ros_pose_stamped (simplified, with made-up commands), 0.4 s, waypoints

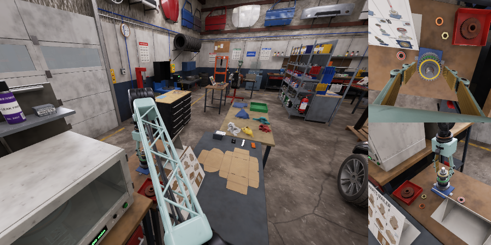R 767 -677 188, 0 0 -100, 0 100 0, 96. Camera 16 125 989, 36 -83 -43, -92 -40 0
pose: {position: {x: 0.7671, y: -0.6765, z: 0.1883}, orientation: {x: -0.001, y: 1.000, z: 0.001, w: 0.000}}
gripper: {position: 0.0964}

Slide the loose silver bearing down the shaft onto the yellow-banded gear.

pose: {position: {x: 0.7667, y: -0.6835, z: 0.2753}, orientation: {x: -0.001, y: 1.000, z: 0.001, w: 0.000}}
gripper: {position: 0.0724}
